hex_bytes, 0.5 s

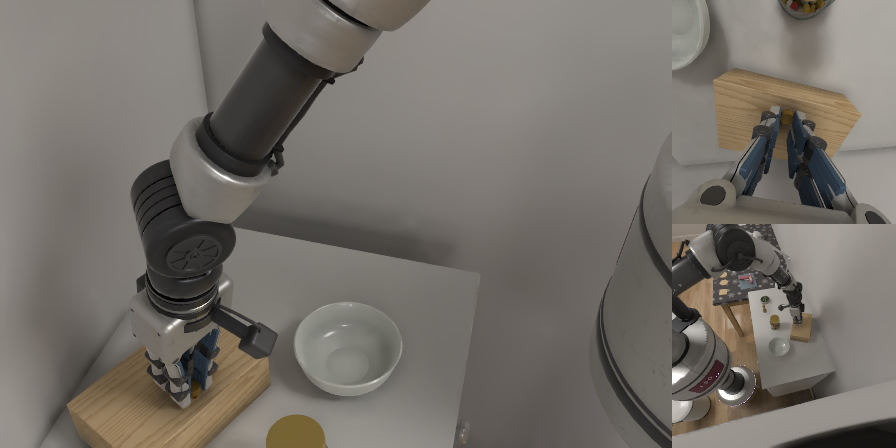R -161 622 457, -16 98 13, -63 0 -77, 17. Camera 714, 0 66 75, 100 0 0

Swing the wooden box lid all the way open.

6598056187F97BE801DD9
